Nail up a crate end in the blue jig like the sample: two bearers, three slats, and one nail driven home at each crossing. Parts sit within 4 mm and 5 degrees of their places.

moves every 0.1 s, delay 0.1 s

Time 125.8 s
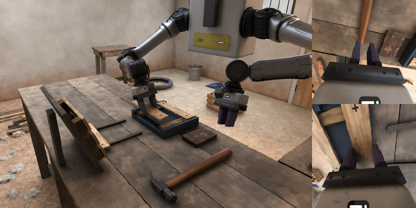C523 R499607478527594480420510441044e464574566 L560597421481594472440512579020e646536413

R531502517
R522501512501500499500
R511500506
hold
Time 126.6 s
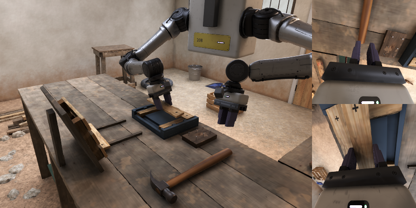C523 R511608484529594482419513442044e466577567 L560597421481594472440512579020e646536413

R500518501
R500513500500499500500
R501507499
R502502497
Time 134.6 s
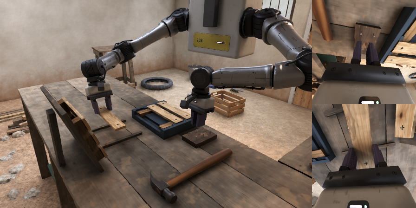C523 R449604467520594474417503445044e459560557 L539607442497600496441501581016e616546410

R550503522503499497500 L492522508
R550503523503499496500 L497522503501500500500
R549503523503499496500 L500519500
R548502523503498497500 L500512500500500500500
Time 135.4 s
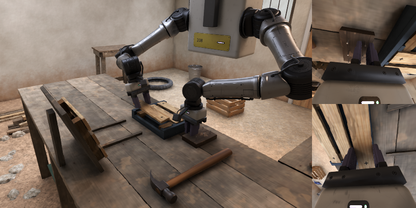C523 R490606485528594482419513443044e460570573 L536619445500600500441500581016e609553413

hold
R500500500
hold
R500500500
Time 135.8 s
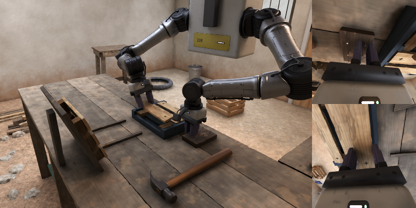C523 R491606486528594482419513443044e460570574 L536619445500600500441500581016e609553413

hold
R499504500
R499512501501500499500
R499517502
R500515501 L501500500
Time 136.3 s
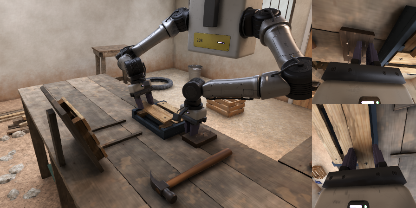C523 R490608486529594483419514443044e461571574 L536619445500600500441500581016e609553413

R500510499
R502504497
R502502497499500499500
R501504499498500498500
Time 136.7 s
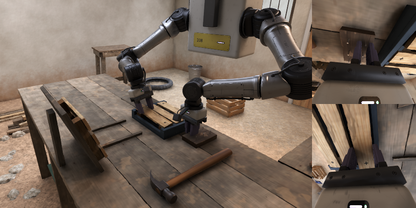C523 R491613486529594483419514443044e462573574 L536619445500600500441500581016e609553413

R500505499
R498503498499501499500
R497502497499501502500
R498503498497500505500
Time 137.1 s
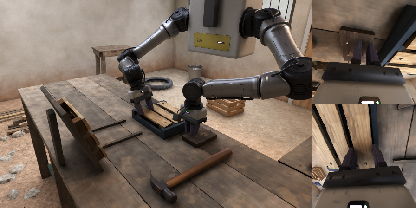C523 R490614485531593480420515442044e462574575 L536619446500600500441500581016e609553413

R500503500495501507500
R500504500495501508500
R500503500496501506500
hold
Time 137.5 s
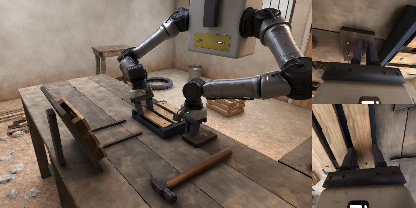C523 R490615485521594473419502442044e462574577 L536619445500600500441500581016e609553413

hold
R500502500500500500510
R500501500500500500507
hold
hold
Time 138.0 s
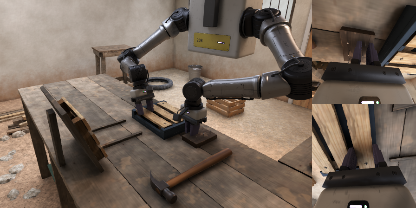C523 R490615485520594472419500441044e462574578 L536619445500600500441500581016e609553413

hold
hold
hold
R500488500 L499500500
R499475502500501500497 L499500501500500500484
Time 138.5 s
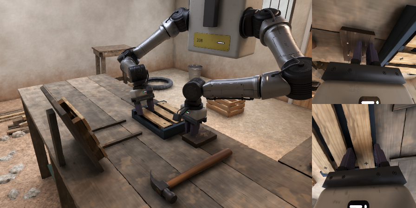C523 R490615485520594473419500442051e462574577 L536619445500600500441500581016e609553413

R494464508
R490459515500502500500
R484460524500504500500
R480464532501505499500
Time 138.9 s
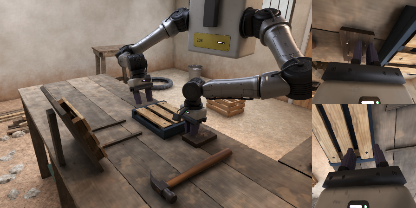C523 R487599490519594472417500444048e457566583 L536619446500600500441500581007e609553413

R478466535501505499500
R477468535500505500500
R478468534500505500500
R478467535500505500500 L500498500
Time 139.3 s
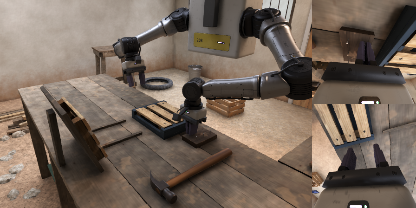C523 R479586503517594471414500450048e453559595 L536619446500600500441500581003e609553413

R478467534500504500500 L500489500
R478468534501504500500 L499479502
R478468533501505500500 L493471506
R479470531500505500500 L486469513e481487498
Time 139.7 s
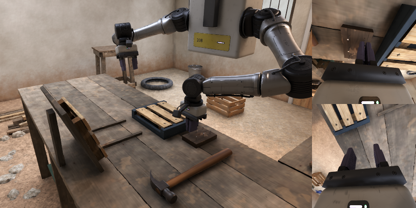C523 R468569520515594470410500457048e452545615 L536612446499600500441500581004e608550412

R483476525500504500500 L475480525500500499500
R488483518 L466494533
R494492509500501500500 L461500537
L461501538
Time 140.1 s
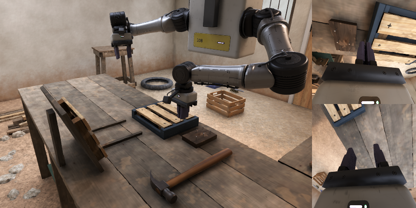C523 R462560530513594469408500461048e454539624 L524605458500600500441500581003e590551416

L463501537
R500500500 L463500537
L462500538
L461501538e456501529
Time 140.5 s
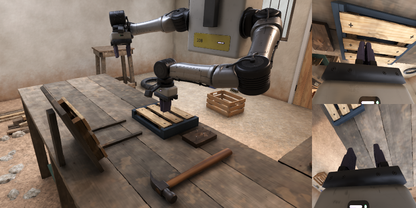C523 R462560530513594469408500462048e454539623 L509605472501600500441500581003e575553424

L463501537
L465501534
L472502527
L481502519
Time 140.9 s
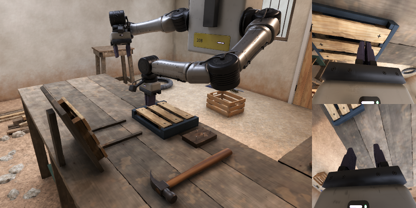C523 R461560530513594469408500462048e454539624 L491606490501600500441500581003e554554441

L491501509
hold
hold
hold
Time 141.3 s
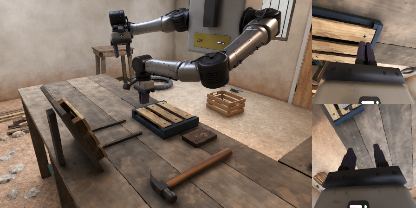C523 R461560530513594469408500462048e454539624 L488606494500600500441500581003e552554443

R500500500 L500503500
L500506500
L500509500
L500511500
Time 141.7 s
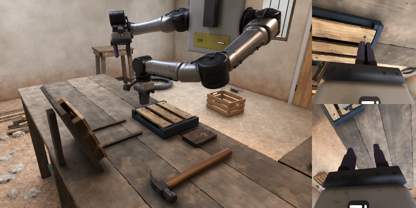C523 R461560530513594469408500462048e454539624 L488608494500600500441500581003e552555444

L500508500
hold
hold
L500498500
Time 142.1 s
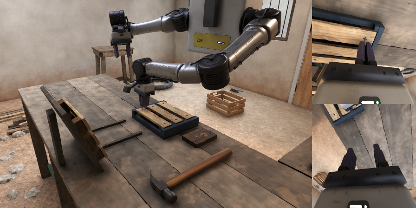C523 R461560530513594469408500462048e454539624 L488610494500600500441500581003e552556444

L500494500501500501500
L500499499
L500507499
L500508500
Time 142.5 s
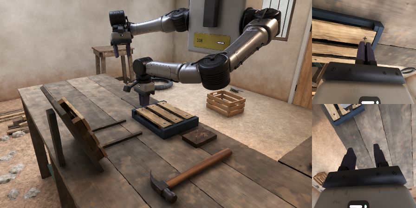C523 R462560530513594469408500462048e454539623 L488610494499600501441499581004e552556443

hold
hold
L500505501500500500517
hold
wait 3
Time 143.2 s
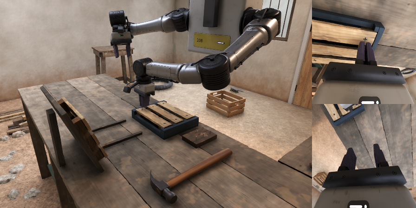C523 R461560530513594469408500462048e454539624 L488610494499600500441499581009e552557444

L500500500
L500499499
hold
hold
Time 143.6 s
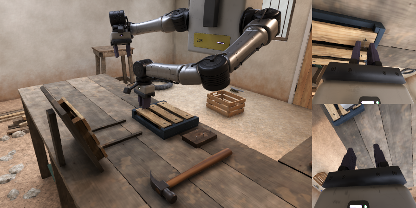C523 R461560530513594469408500462048e454539623 L488611494499600501441499581021e553557444

hold
L500490500
L501482499500500500496
L507482494
L516489488
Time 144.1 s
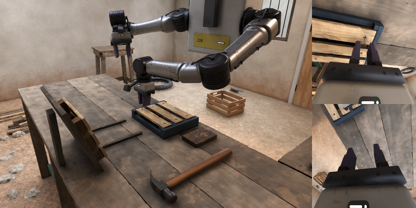C523 R461560530513594469408500462048e454539624 L488606493499600501441499581021e553554441

L528496480
L536501474
L540504471500500499500
L540504471
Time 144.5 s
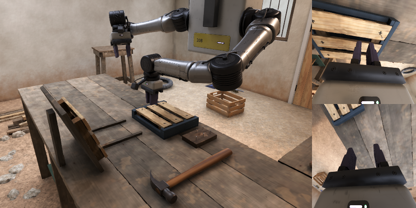C523 R462560530513594469408500462048e454539624 L501604484499600501441499581017e566554430

L540504471
L540504470
L540503470
L540503471
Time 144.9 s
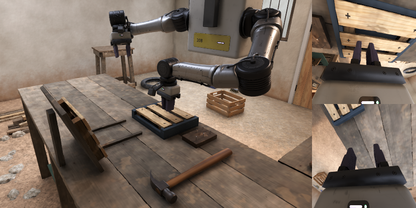C523 R461560530513594469408500462048e454539624 L516606472499600501441499581017e580554421

L540503471
L540504471e547491486
L537505472e544490489
L533508475
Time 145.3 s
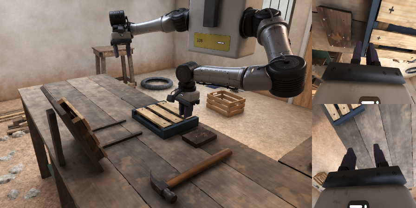C523 R462560530513594469408500462048e454539624 L536607458499600501441499581017e606550412

L523515484
L513521491
L504522497
L501520499
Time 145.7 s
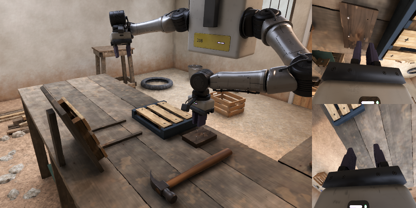C523 R462560530513594469408500462048e454539624 L545615451500600501441499581017e615552412

L500511500
hold
L499500500
hold
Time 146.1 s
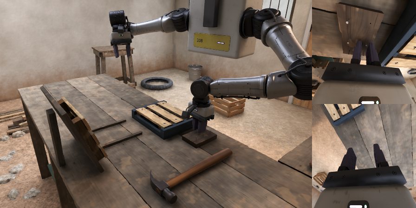C523 R462560530513594469408500462048e454539623 L545619451500600501441499581017e615553413

hold
hold
L499500501499500499500
L499499501499500499484
L499499501
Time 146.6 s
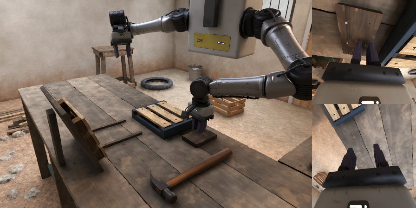C523 R462560530513594469408500462048e454539623 L544619452501600500441500581017e614553413

L500500500
hold
hold
hold
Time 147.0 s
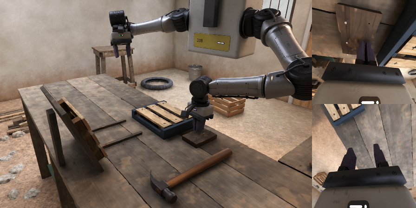C523 R462560530513594469408500462048e454539623 L544618452501600500441501581003e613553413

L500499500
L500490500
L499479501
L494470507
L487468514e482488497
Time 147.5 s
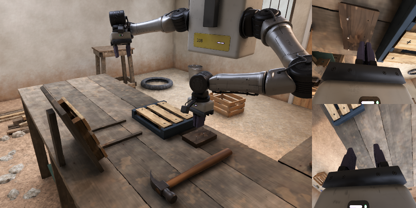C523 R462560530513594469408500462048e454539623 L543610453500600500441500581003e612550412

L477480526e466496502
L469494536e453507509
L465501541e448513515
L464501541e448512519
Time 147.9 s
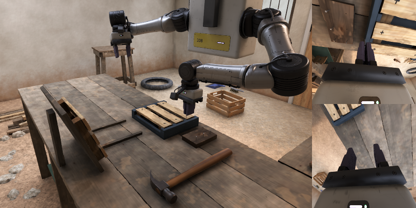C523 R461560530513594469408500462048e454539623 L531605467501600500441501581003e594552416

L465501540e451511522
L466501540e453509524
L466501541
L466501541
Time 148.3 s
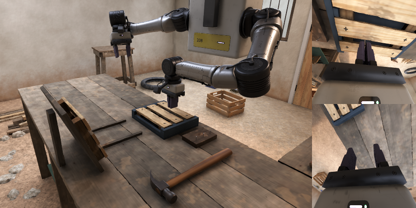C523 R462560530513594469408500462048e454539623 L516606485501600500441501581003e573556426

L466501539
L468501536
L475502529
L483502520
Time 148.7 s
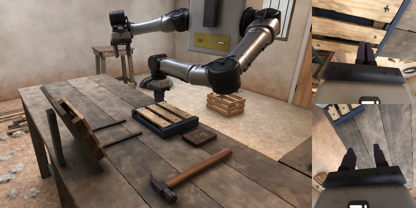C523 R461560530513594469408500462048e454539623 L504606499501600500441501581003e560558437

L492502510
hold
hold
hold
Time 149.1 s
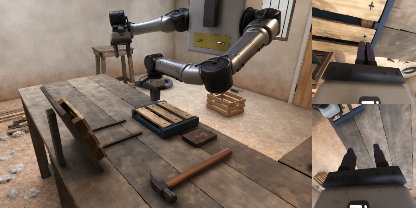C523 R462560530513594469408500462048e454539623 L501607503501600500441501581003e555558443

L499501499501500501500
L499503499502500502500
L500508499
L500511499
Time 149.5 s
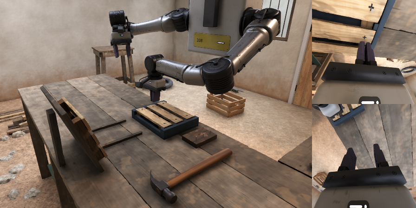C523 R461560530513594469408500462048e454539624 L500608503499600501441498581003e556559442

L500508500
hold
hold
L500498500
L500494500
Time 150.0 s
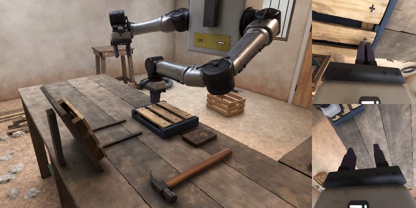C523 R462560530513594469408500462048e454539624 L500610503499600501441498581003e556560442

L500499500
L500507500
L500508500
hold
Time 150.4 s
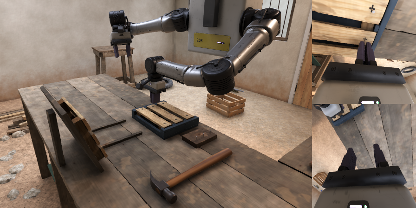C523 R461560530513594469408500462048e454539624 L500610503499600501441498581004e556560442

hold
L501504500500500500517
hold
hold
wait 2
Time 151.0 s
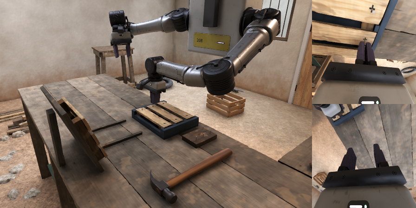C523 R461560530513594469408500462048e454539624 L500610503498600501441498581007e556560442

hold
hold
hold
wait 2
L500490500
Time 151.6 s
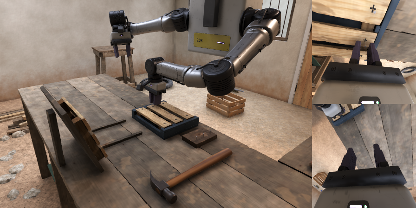C523 R461560530513594469408500462048e454539624 L501611503499600501441498581021e556561442

L501481499500500500496
L510483491
L521491481
L532498472
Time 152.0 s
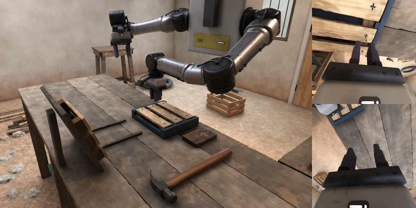C523 R461560531513594469408500462048e454539624 L503604500498600501441498581021e560558437

L539502467
L541504466500500499500
L541504465e546494471
L541504465e547492474
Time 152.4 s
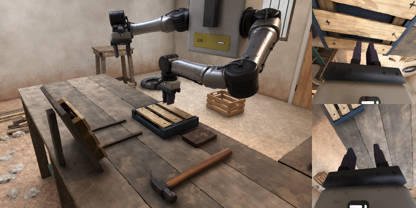C523 R461560530513594469408500462048e454539624 L518605488499600501441498581017e574557427

L541504464e550492477
L542504465499500499500e552492480
L541504465e554490483
L539505466e554489487
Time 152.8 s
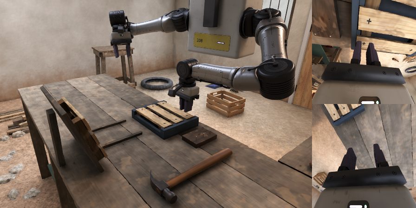C523 R462560530513594469408500462048e454539624 L538607470499600501441499581017e602553414

L537507469e550489492
L527514478
L516521487
L506523494
